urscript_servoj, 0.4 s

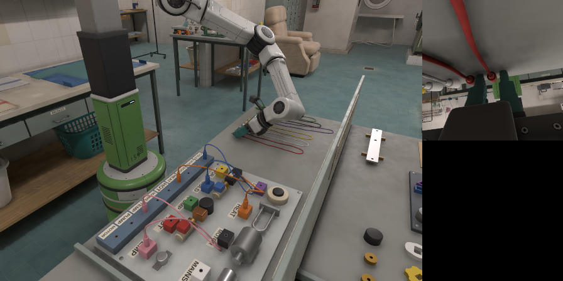R joints -48 68 125 77 -103 -94 -32, 597 30 18, -77 0 -64, 0 -100 0, 21. Torso joints 564. Base. Camera 1000 -837 535, -45 73 -50, 85 52 -1
servoj([-0.8331, 1.1843, 2.1866, 1.3375, -1.8000, -1.6371, -0.5643])
rq_move(197)
set_torso([0.564])
set_base([0.000, 0.000, 0.0000])

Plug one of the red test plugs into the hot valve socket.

servoj([-0.8334, 1.1831, 2.1881, 1.3393, -1.7972, -1.6335, -0.5673])
rq_move(255)
set_base([0.000, 0.000, -0.0005])
